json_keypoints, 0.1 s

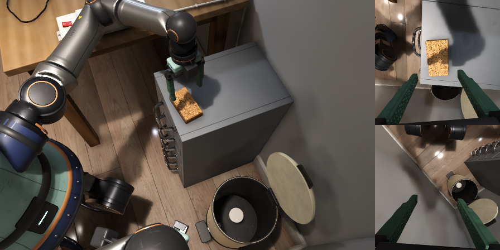R 472 40 897, 0 0 -100, 0 100 0, 80. L 317 464 737, 6 -4 -100, 56 83 0, 80. Camera 501 50 1443, -17 40 -90, 92 40 0
{"right": {"points": [472.2, 40.2, 1017.2, 472.2, -9.7, 897.1, 472.2, 90.3, 897.3]}, "left": {"points": [309.7, 469.6, 856.8, 345.1, 505.7, 737.0, 289.0, 422.8, 737.3]}}

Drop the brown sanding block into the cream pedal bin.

{"right": {"points": [472.2, 40.3, 1017.2, 472.2, -9.6, 897.2, 472.2, 90.4, 897.2]}, "left": {"points": [304.1, 473.8, 858.3, 339.2, 509.8, 738.4, 282.0, 427.8, 738.7]}}
